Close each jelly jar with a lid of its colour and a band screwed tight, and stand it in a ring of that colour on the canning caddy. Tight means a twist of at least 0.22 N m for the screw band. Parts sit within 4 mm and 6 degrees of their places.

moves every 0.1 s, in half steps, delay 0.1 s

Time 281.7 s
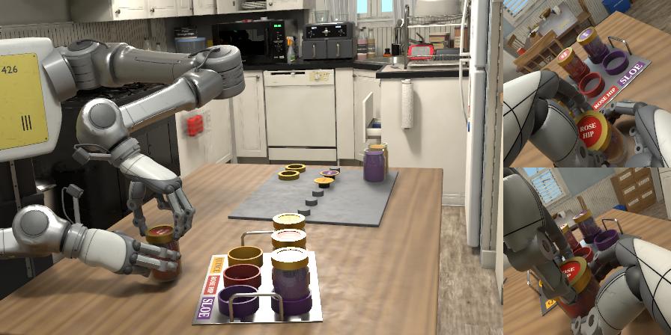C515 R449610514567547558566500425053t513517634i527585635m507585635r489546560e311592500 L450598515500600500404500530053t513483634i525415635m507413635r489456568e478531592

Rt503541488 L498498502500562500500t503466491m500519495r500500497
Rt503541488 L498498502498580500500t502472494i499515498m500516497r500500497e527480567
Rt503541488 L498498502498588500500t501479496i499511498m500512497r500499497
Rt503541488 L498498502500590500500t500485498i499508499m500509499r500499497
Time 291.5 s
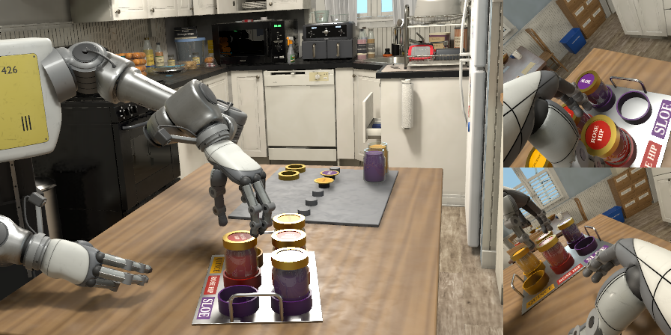C515 R436610503567547558566500425075t511505634i526597636m507597636r489544571e297587493 L488590504500600498421501562068t512491634i526407635m507407636r489457571e477565609

L537494606500482500500t500495500i500503500m500503500r500499500
L541500616502482500500t499504500i500499500m500499500r500500501
L541502616502482500500
L541504616502480500500
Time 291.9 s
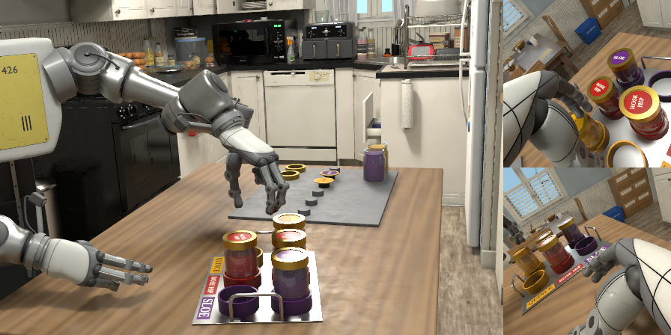C515 R436610503567547558566500425075t511505634i526597636m507597636r489544571e297587493 L497589527500600497414502551062t512487634i525410636m507410635r489456571e480565629

L541504616502480500500t500501500
L543504616502480500500e502478602
L543504616502480500500
L541504616502480500500
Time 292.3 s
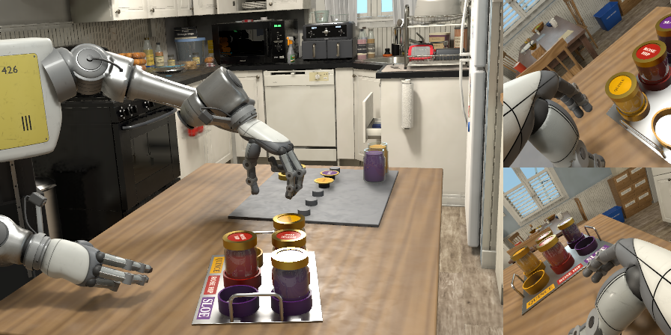C515 R436610503567547558566500425075t511505634i526597636m507597636r489544571e297587493 L507590555501600498407501536064t512489634i525409636m507409635r489457572e480561652

L539506616502482500500
L541504616502482498500
L541504614502480498500
L539504614500480500500
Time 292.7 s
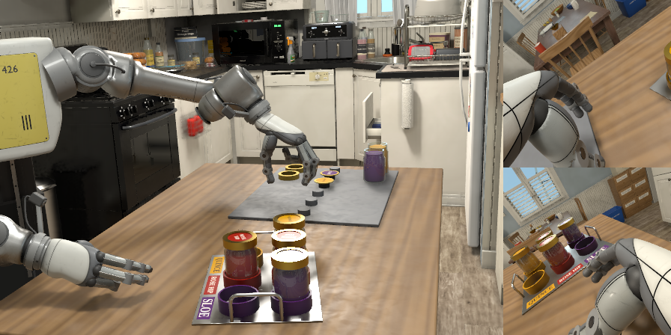C515 R436610503567547558566500425075t511505634i526597636m507597636r489544571e297587493 L515591577501600498403502525064t512489634i525409636m507409635r489457572e476554674

L539506614502482500500
L541506616502482498500
L541506616502480498500
L539506616502480498500
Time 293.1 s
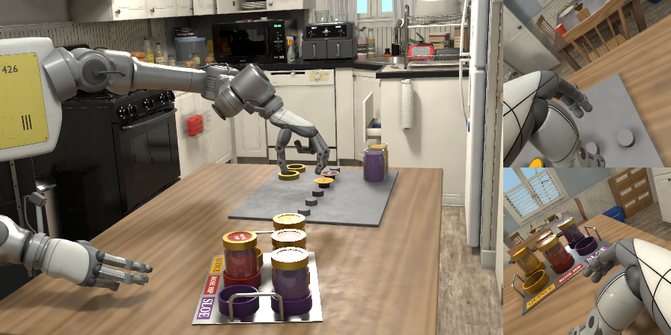C515 R436610503567547558566500425075t511505634i526597636m507597636r489544571e297587493 L524593602502600498401502511064t512489634i525409636m507409635r489457572e467548692

L539506614502480500500
L541508614502480500500e462502548
L541510614502480498500e462504544
L539510616502480498500
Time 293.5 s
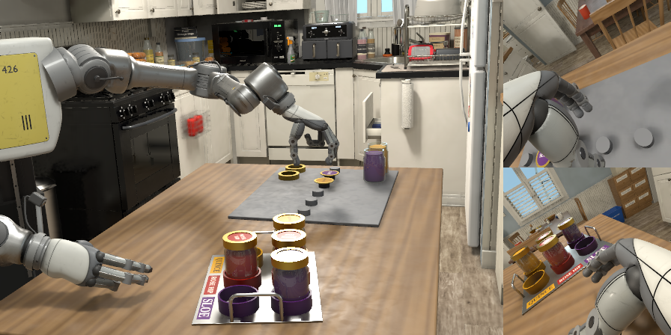C515 R436610503567547558566500425075t511505634i526597636m507597636r489544571e297587493 L534595626502600499400502496064t512489634i525409636m507409635r489457572e458549704

L539508616502480498500
L539512614502482500500
L537514606502482500500
L527518579502486498500e485506511
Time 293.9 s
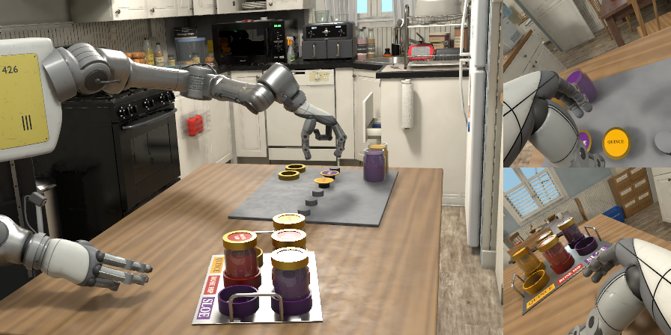C515 R436610503567547558566500425075t511505634i526597636m507597636r489544571e297587493 L542597651502600499402501483064t512489634i525409635m507409635r489457572e451551710

L516520551502490498500
L507514522
L500508506
hold
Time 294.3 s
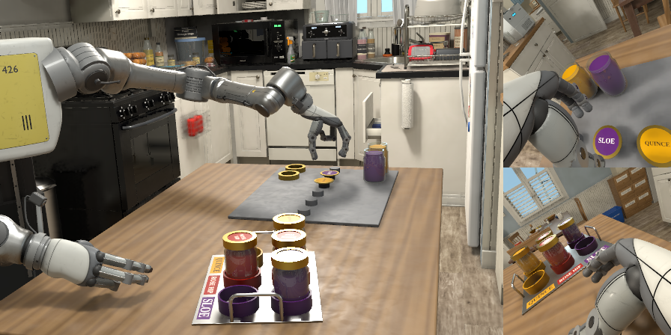C515 R436610503567547558566500425075t511505634i526597636m507597636r489544571e297587493 L546601661502600500403502477064t512489634i525409635m507409635r489457572e449552711

hold
hold
L496512498
L496526498
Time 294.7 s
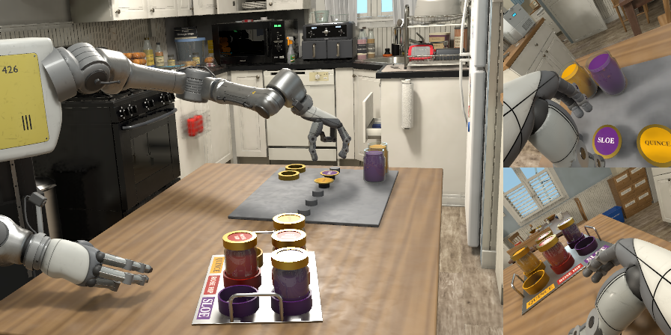C515 R436610503567547558566500425075t511505634i526597636m507597636r489544571e297587493 L546601661502600500403502477064t512489634i525409635m507409635r489457572e449553711

L498536498
L498540498
L498532498
L496524500t500499500i500501500m500502500
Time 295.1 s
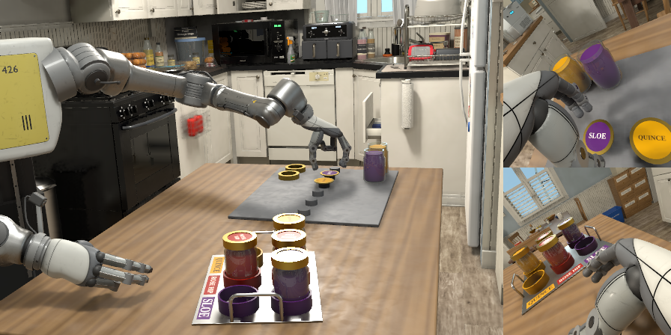C515 R436610503567547558566500425075t511505634i526597636m507597636r489544571e297587493 L546610660502600500403502477064t512489634i525409635m507409635r489457572e449557709

L496514502t501495500i500505500m500505500
L496506502t501492500i500508500
Lt501496500i500505500m500505500
Lt501496500i500505500m500505500
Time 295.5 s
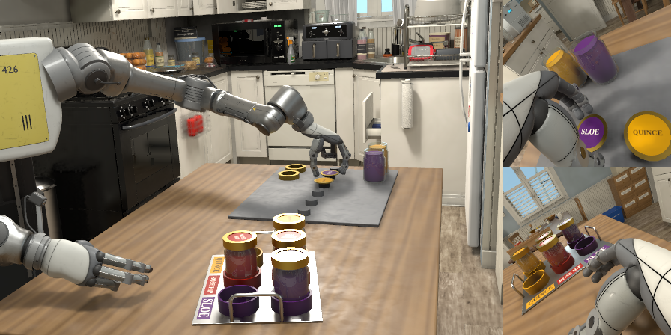C515 R436610503567547558566500425075t511505634i526597636m507597636r489544571e297587493 L546613660502600500403502476054t513484634i525415636m507413635r489457572e449559709

L498496500t501497500i500503500m500505500
Lm500501500r500500499
L498492500i500501500r500500497
L498472500t500495500i500502500m500501500
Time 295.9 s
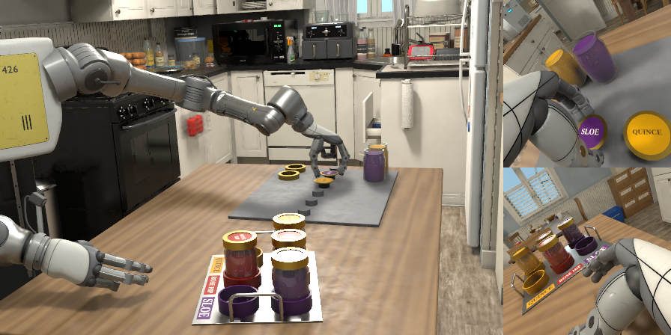C515 R436610503567547558566500425075t511505634i526597636m507597636r489544571e297587493 L546613660502600500403502477050t513483634i525417636m507416635r489457571e449559709

L498444500500498500500r500500497e510466504
L506412498500494500500t500496499r500499498
L522392493500490500500
L551400482500488500500
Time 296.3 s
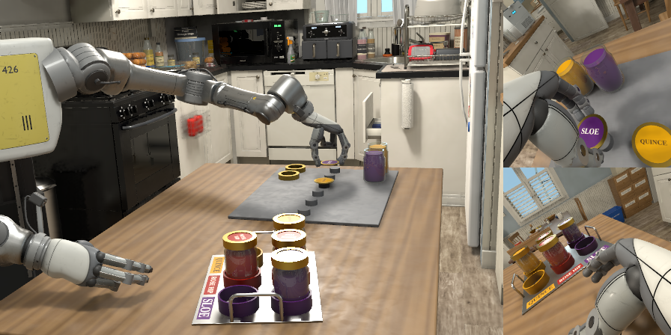C515 R436610503567547558566500425075t511505634i526597636m507597636r489544571e297587493 L548599660502600500404502474049t513482634i526417636m507416636r489456568e452550709

L581420472500490500500
L600446466502490500500
L604466467502488500500
L579486475500490498500
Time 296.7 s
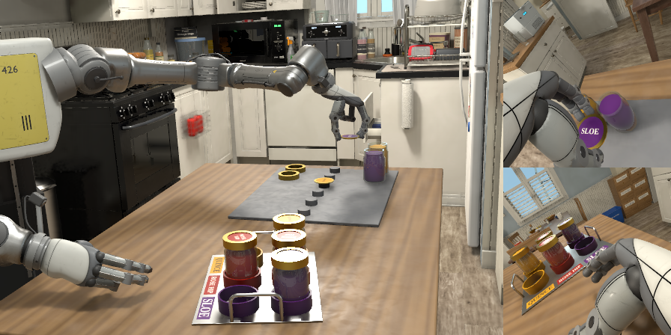C515 R436610503567547558566500425075t511505634i526597636m507597636r489544571e297587493 L566585653501600501406501466049t513482634i526417636m507416636r489456567e469540692

L547502486
L518512497500498496500e515506475
L504510500e507504488
Le502506494
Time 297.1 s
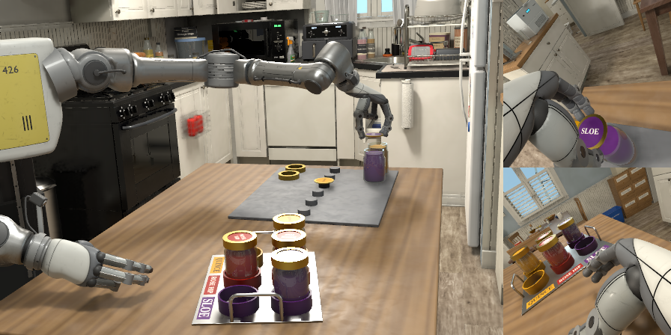C515 R436610503567547558566500425075t511505634i526597636m507597636r489544571e297587493 L576586651502600501407502462049t513482634i526417636m507416636r489456567e473540686

hold
hold
hold
hold
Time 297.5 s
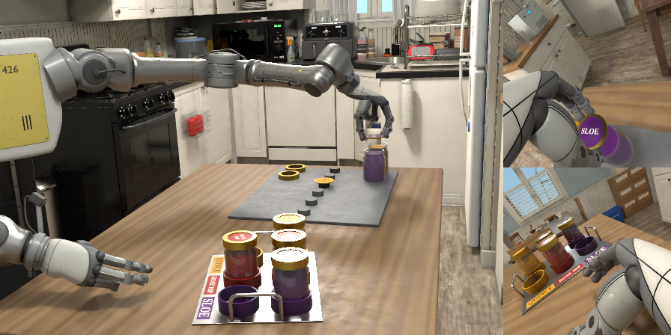C515 R436610503567547558566500425075t511505634i526597636m507597636r489544571e297587493 L576586651502600501407502462049t513482634i526417636m507416636r489456567e472540686

hold
L494496502
hold
L494496502
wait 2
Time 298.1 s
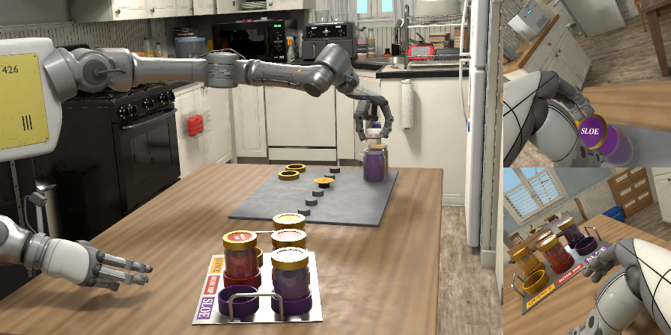C515 R436610503567547558566500425075t511505634i526597636m507597636r489544571e297587493 L576586651502600501407502462049t513482634i526417636m507416636r489456567e472540686

hold
L498518500
L498538498
L498540498
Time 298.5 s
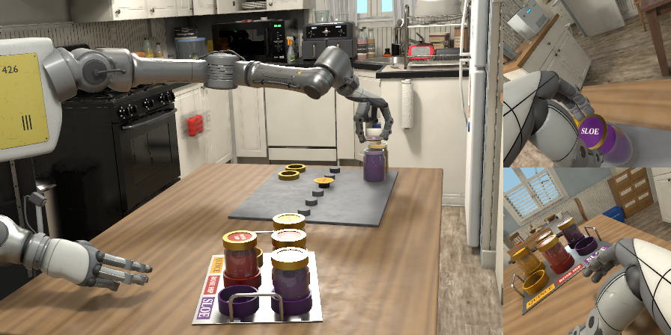C515 R436610503567547558566500425075t511505634i526597636m507597636r489544571e297587493 L576591651502600501407502462049t513482634i526417636m507416636r489456567e472543686

L498526500t500497500m500502499r500500499
L496514500t500499500i500501500m500501500
L496502500t500501500i500499500m500499500r500500501
L496498502r500500501
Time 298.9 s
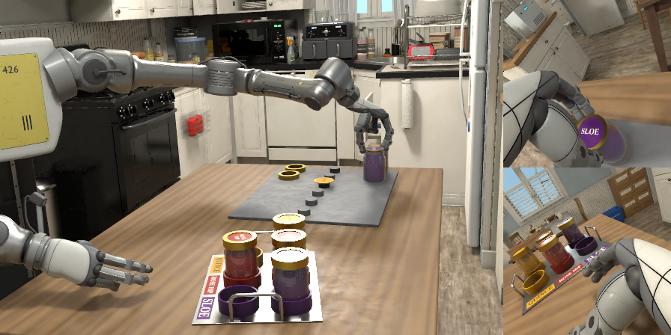C515 R436610503567547558566500425075t511505634i526597636m507597636r489544571e297587493 L576595650502600501407502462050t513483634i526417636m507416636r489456567e472545685

L496498502t500501500i500498500m500498500
Lt500501500
Lt500503500i500497500m500497500
Lt499505500i500494500m500495500r500500501
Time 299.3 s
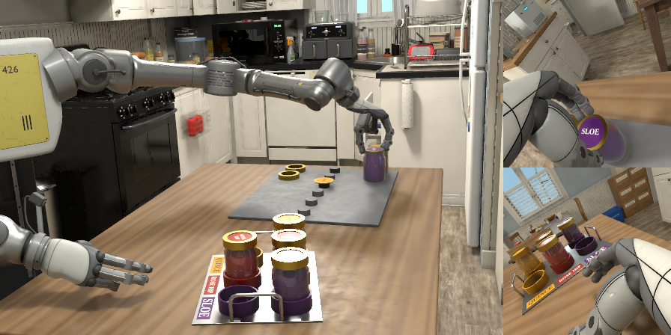C515 R436610503567547558566500425075t511505634i526597636m507597636r489544571e297587493 L576595650502600501407502462054t513484634i526415636m507414636r489456568e472545685

Li500495500m500496500r500501502
Lr500501503
L496492502t500501500
L496472502
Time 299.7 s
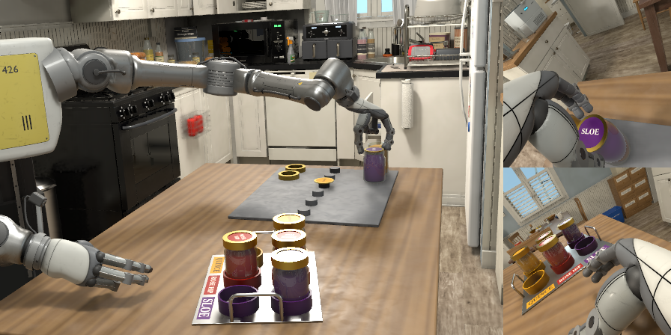C515 R436610503567547558566500425075t511505634i526597636m507597636r489544571e297587493 L576595650502600501407502462062t512488634i526410636m507410636r489457570e472545685

L488456503t500502500i500498500m500498500r500500501
L455462516t499504500i500496500m500496500
L419480528500502502500
L396494535500504502500
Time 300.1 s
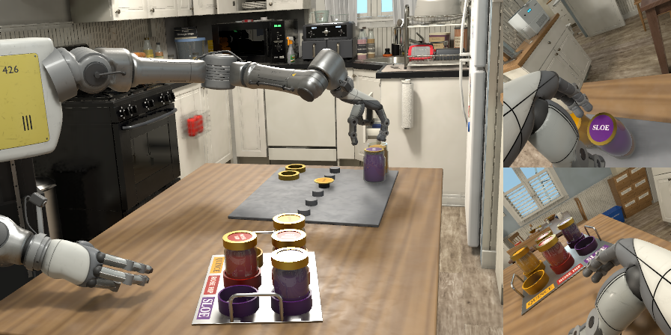C515 R436610503567547558566500425075t511505634i526597636m507597636r489544571e297587493 L567588653502600501407503463068t512491634i526407636m507407636r489457571e467540694

L388504539498504502500
L388512541
L388516539500502504500
L388520539500504504500
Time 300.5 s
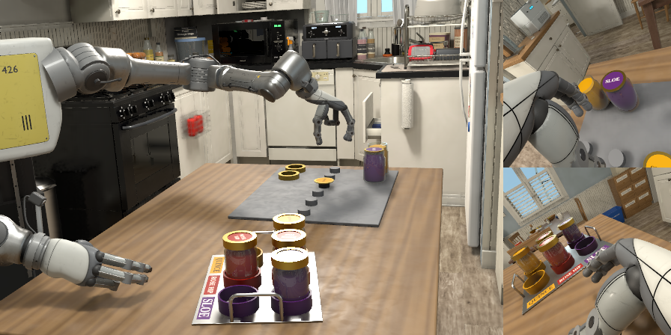C515 R436610503567547558566500425075t511505634i526597636m507597636r489544571e297587493 L544590661502600500406502465070t512492634i526406636m507406636r489457571e451547711

L388524539e419528557
L392532539500502504500
L402540534500502504500
L435544521500502504500
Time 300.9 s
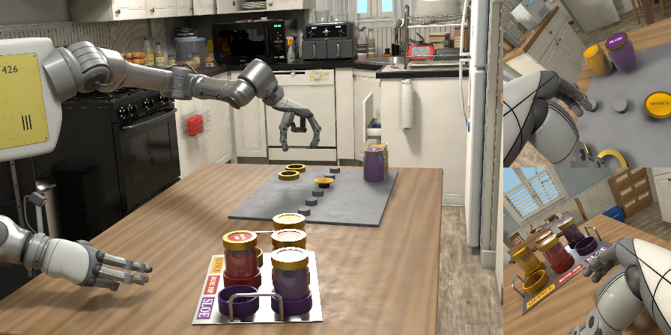C515 R436610503567547558566500425075t511505634i526597636m507597636r489544571e297587493 L522597669502600500406501467070t512492634i526406636m507406636r489457571e432553723

L466542510
L488528503
L496512502
hold
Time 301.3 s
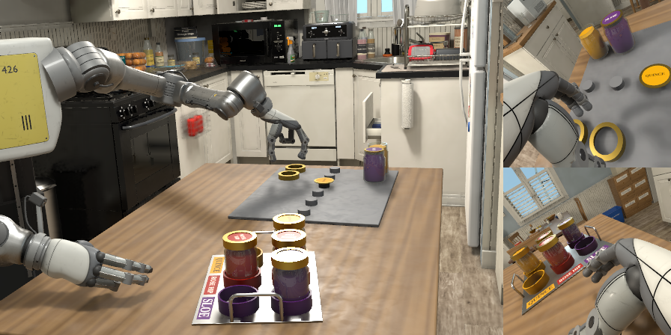C515 R436610503567547558566500425075t511505634i526597636m507597636r489544571e297587493 L518603670500600500405500467070t512492634i526406636m507406636r489457571e428556724

hold
L496498502
hold
hold
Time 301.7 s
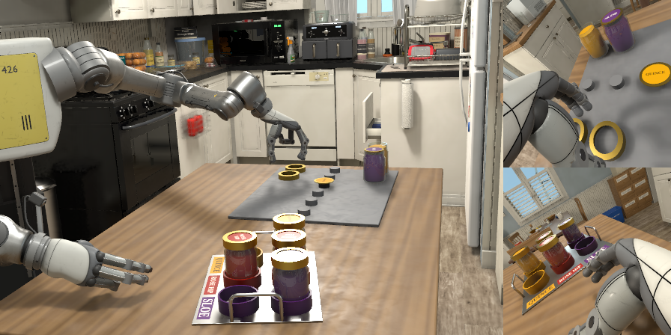C515 R436610503567547558566500425075t511505634i526597636m507597636r489544571e297587493 L517603670500600500406500467070t512492634i526406636m507406636r489457571e428556724

hold
L498498500
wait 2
L498510498
L500524498
L500536498e502510496
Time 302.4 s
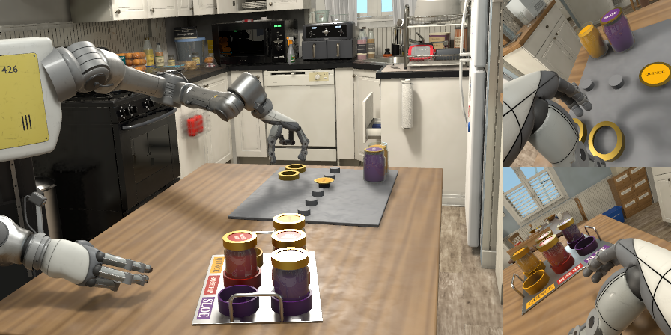C515 R436610503567547558566500425075t511505634i526597636m507597636r489544571e297587493 L518605670500600500406500467070t512492634i526406636m507406636r489457571e428558723

L498538498
L496532500
L496524500t500498500m500502500
L498514500t501494500i500504500m500505500
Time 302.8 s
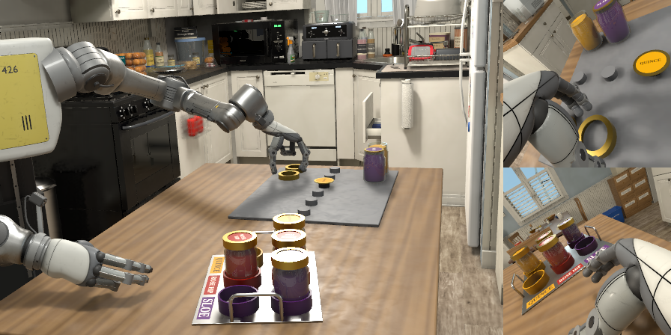C515 R436610503567547558566500425075t511505634i526597636m507597636r489544571e297587493 L518613670500600500406500467070t512492634i526406636m507406636r489457571e428561723

L498506500t501491500i500507500m500509500
Lt502489500i500510500m500511500
Lt501496500i500510500m500505500
Lt500502500i500505500m500500499
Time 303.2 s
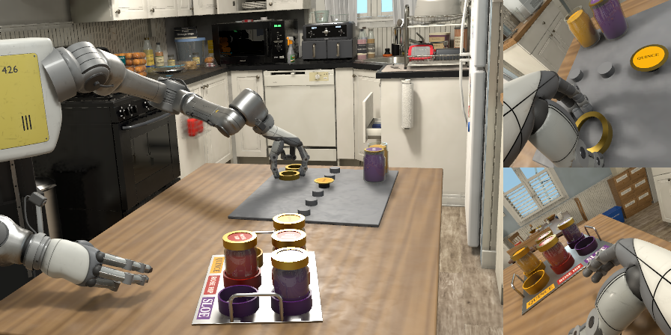C515 R436610503567547558566500425075t511505634i526597636m507597636r489544571e297587493 L518615669500600500406500467056t513486634i526415636m507414636r489457571e428561722

L496498502t501487499i499505499m499507498r500500499
Lt502471495i499510498m499513497r500500497
Lt504459490i498515497m499518495
L498484500t503462490i498517497m500518495r500500497
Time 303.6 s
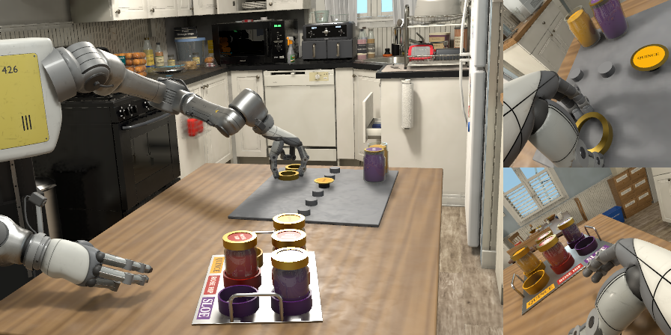C515 R436610503567547558566500425075t511505634i526597636m507597636r489544571e297587493 L518615670500600500406500467054t513484634i526415636m506414635r489457569e427561722

L498462500500498500500t503462489i498519496m500521494r500500497
L514440495500488500500t503462489r500500497
L543424486500472500500t503462489r500500497e569470471
L571424475500460500500t503462489r500499497
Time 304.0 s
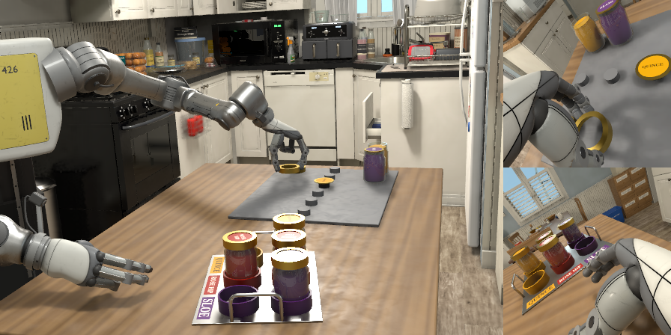C515 R436610503567547558566500425075t511505634i526597636m507597636r489544571e297587493 L520606669500600499408500461053t513484634i526416635m507415635r489457566e434557720

L591436468502456500500t503463490r500499497
L602446464502454500500t503464491i498518497m500520495r500499497
L604450465500454500500t503465491i498517497m500519495
L600452466500456498500t503466491r500499498
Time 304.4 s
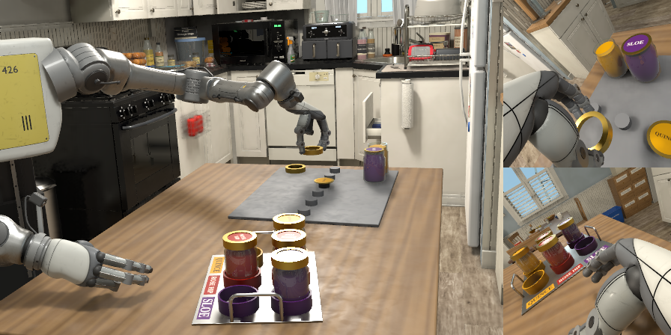C515 R436610503567547558566500425075t511505634i526597636m507597636r489544571e297587493 L541594662499600500426499433053t513484634i527416635m507415635r489456562e458550703

L591458468502460498500t502468492i497516497m500518495e586438402
L585464470502464498500t502468493i497515498m499517496r500498499e576426401
L581466478500466496500t502469493e567454397
L577470479500468496500t502469493e555498386
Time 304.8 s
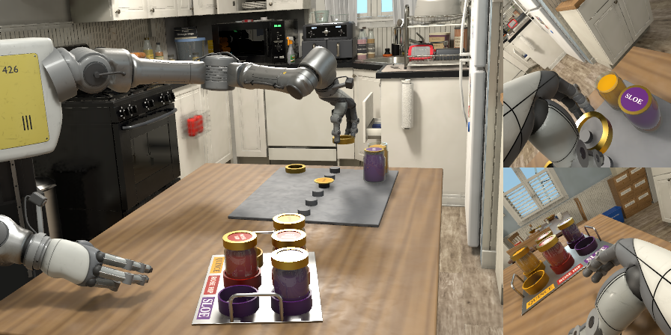C515 R436610503567547558566500424075t511505634i526597636m507597636r489544571e297587493 L561586655499600500448500414053t513484634i526416636m507415635r489454560e475539682

L569480479500470498500t502469493m500517496e550518374
L553496480500476498500t502467492i498516497m501518495
L533504483500484498500t502466492i498517497
L512508493t502465492m500519495
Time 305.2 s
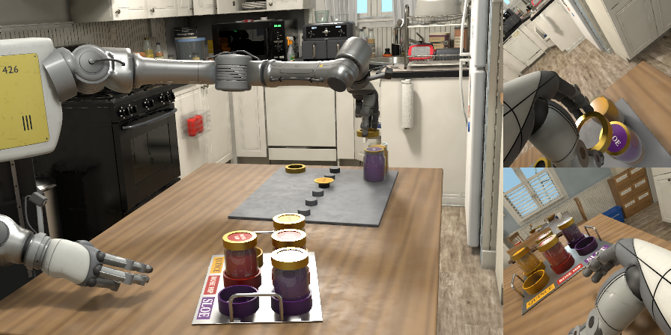C515 R436610503567547558566500425075t511505634i526597636m507597636r489544571e297587493 L575584652499600499467499406053t513484634i526415636m507415635r489453560e483541660

L500506498502498496500t502465491
Lt502465491
Lt502465491
Lt502465491
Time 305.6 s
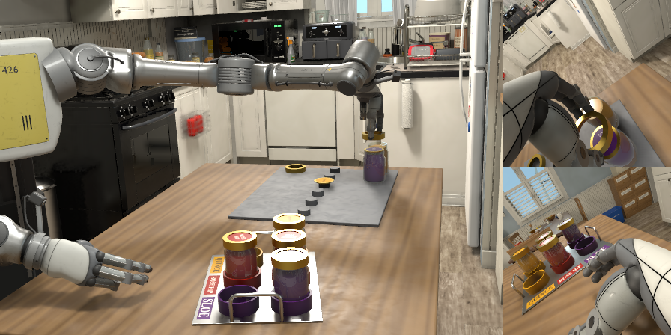C515 R436610503567547558566500425075t511505634i526597636m507597636r489544571e297587493 L576585651500600500469500405053t513484634i526416636m507415635r489453560e484542658

Lt502465491
Lt502465491
Lt502465491
L492496502t502465491
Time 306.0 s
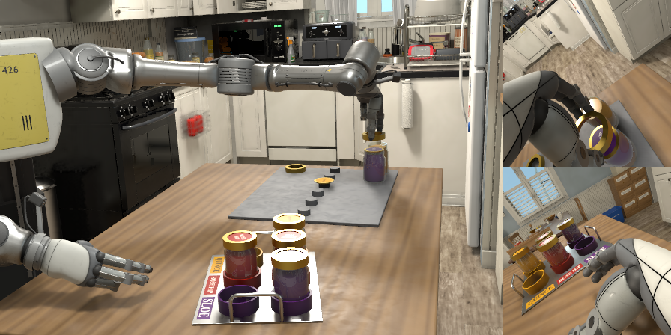C515 R436610503567547558566500425075t511505634i526597636m507597636r489544571e297587493 L576585651500600500469500405053t513484634i526416636m507415635r489453560e484542658

Lt502465491
Lt502465491
Lt502465491
Lt502465491
Lt502465491
L496510500t502465491
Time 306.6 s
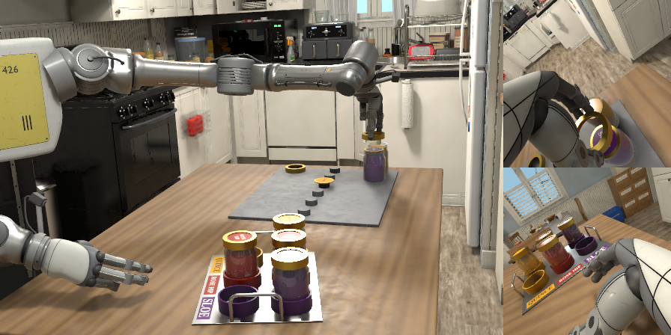C515 R436610503567547558566500425075t511505634i526597636m507597636r489544571e297587493 L576585651500600500469500405053t513484634i526416636m507415635r489453560e483542659

L498526500t502465491
L498532498t501465491
L496528498t501465491
L496522500t501465491
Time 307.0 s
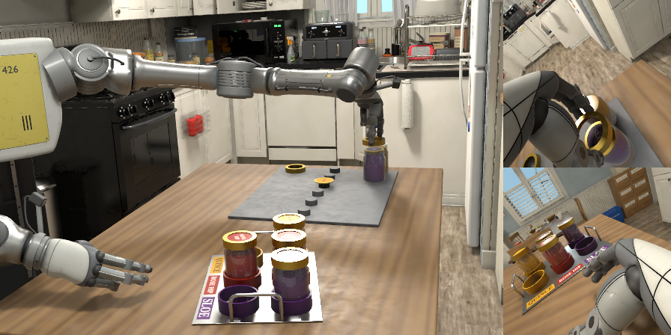C515 R436610503567547558566500425075t511505634i526597636m507597636r489544571e297587493 L576591650500600500469500405053t513484634i526416636m507415635r489453560e483545658

L496514502500502500500t501465491
L496508502500518500500t501465491
L496504500500540500500t501465491
L496502502498564500500t501465491
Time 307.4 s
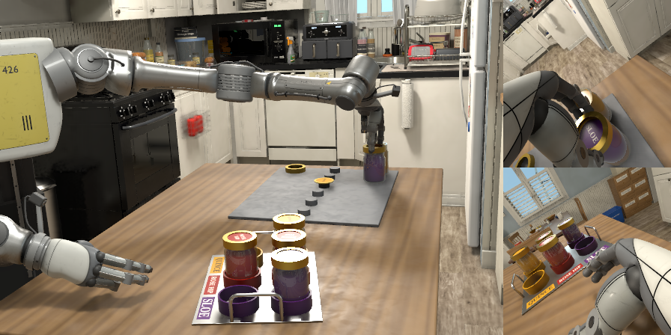C515 R436610503567547558566500425075t511505634i526597636m507597636r489544571e297587493 L576594650500600500460500408053t513484634i526416636m506415635r489453560e482546663

L496502502498582500500t501465491e470466597
L494504502498592500500t501465491i498517497
L494504500498594500500t501465491
L494502500498594500500t501465491
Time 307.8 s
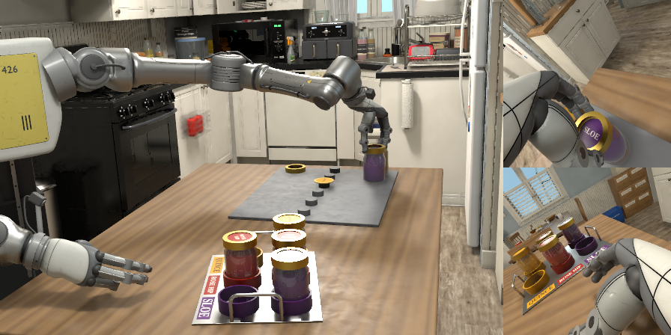C515 R436610503567547558566500425075t511505634i526597636m507597636r489544571e297587493 L576594651500600500415500448053t513484634i526415636m506415635r489453560e474537683

L494504500498594500500t501465491
L494504500498592500500t501465491
L496502502498588500500t501465491
L496502502498586500500t501465491
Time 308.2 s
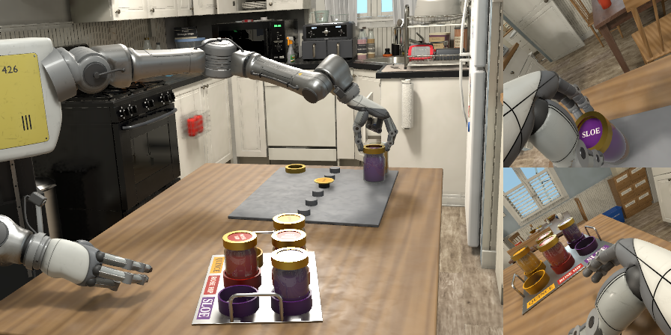C515 R436610503567547558566500425075t511505634i526597636m507597636r489544571e297587493 L576594650500600501402500522053t513484634i526416636m506415635r489453560e470531691

L496502502500582500500t500465491
L496502502500578500500t500465491m501519495
L496502502498570500500t500465491
L496502500498556502500t500465491
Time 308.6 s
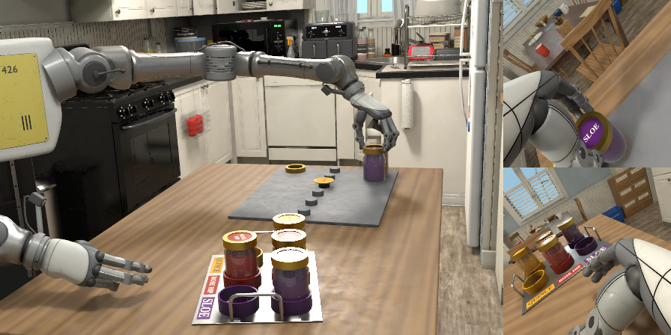C515 R436610503567547558566500425075t511505634i526597636m507597636r489544571e297587493 L576594651501600501426500567053t513484634i526416636m507415635r489453560e473538685

L494502498500530502500t500466491
L494502498500510500500t500466491m499518495
Lt500465491
Lt500465491
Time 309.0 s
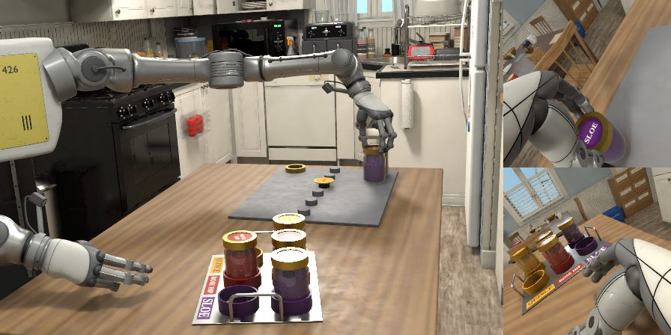C515 R436610503567547558566500425075t511505634i526597636m507597636r489544571e297587493 L576594651501600500440500580053t513484634i526416636m507415635r489453560e476540680

L494496500t500465491
L494476498t500465491
L488460491t500465491
L463460466t500465491
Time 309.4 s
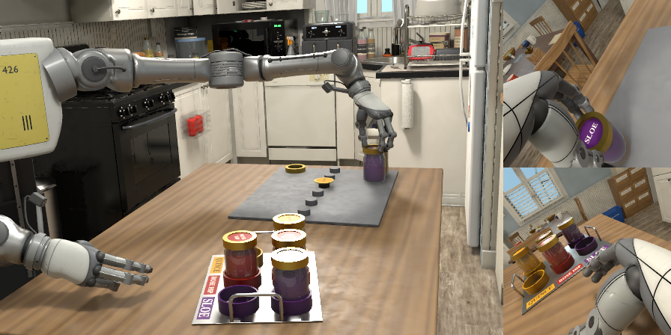C515 R436610503567547558566500425075t511505634i526597636m507597636r489544571e297587493 L575591650500600500440500580053t513484634i526416636m507415635r489453560e475538682

L437472441t500465491
L419482424t500465491e470458555
L412490414t500465491e474454541
L408496408t500465491e479462529
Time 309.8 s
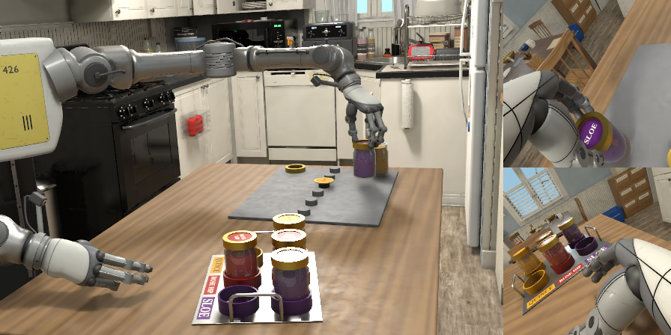C515 R436610503567547558566500425075t511505634i526597636m507597636r489544571e297587493 L560588634501600501440500580053t513484634i526416636m507415635r489453560e468528694

L410496408498502502500t500465491e487470515
L412494410t500465491e494472506
L412492412t500465491e498470498
L412494412t500465491
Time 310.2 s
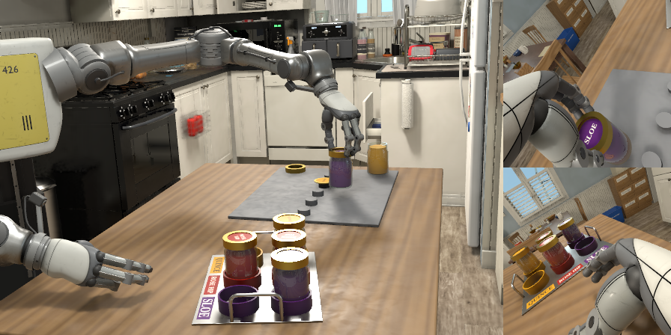C515 R436610503567547558566500425075t511505634i526597636m507597636r489544571e297587493 L544588617500600501441499581053t513484634i526416636m507415635r489453560e466521696

L410494412t500465491
L412494412t500465491
L414494412t500465491
L420496418498502500500t500465491
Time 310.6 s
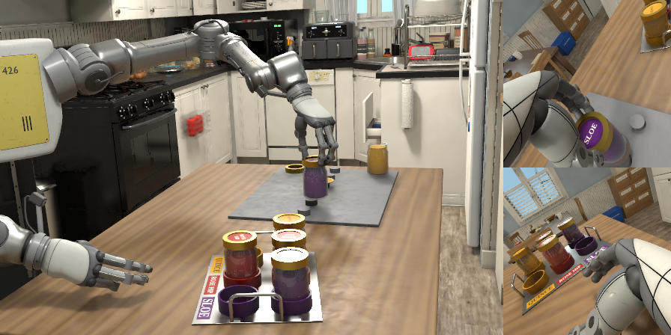C515 R436610503567547558566500425075t511505634i526597636m507597636r489544571e297587493 L526588597500600501441500581053t513484634i526416636m507415635r489453560e468516691

L425496427t500465491e521498467
L423496425t500465491e527560473
L418496416t500465491e534600465
L414496412t499465491e536610448
